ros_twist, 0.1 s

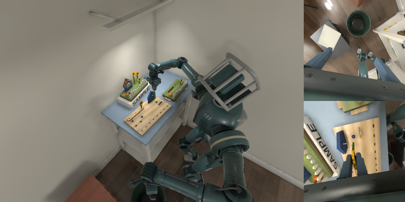R 393 -376 220, 0 0 -100, -71 70 0, 12. L 459 341 239, 0 0 -100, 0 -100 0, 110. Base. Camera 427 508 1060, 0 -66 -75, -100 7 -6

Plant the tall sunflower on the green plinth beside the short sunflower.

right_twist: {linear: {x: -0.174, y: -0.167, z: -0.017}, angular: {x: 0.00, y: 0.00, z: 0.00}}
right_gripper: {position: 0.000}
left_twist: {linear: {x: 0.000, y: 0.000, z: 0.000}, angular: {x: 0.00, y: 0.00, z: 0.00}}
left_gripper: {position: 0.110}
cmd_vel: {linear: {x: 0.000, y: 0.000}, angular: {z: 0.00}}
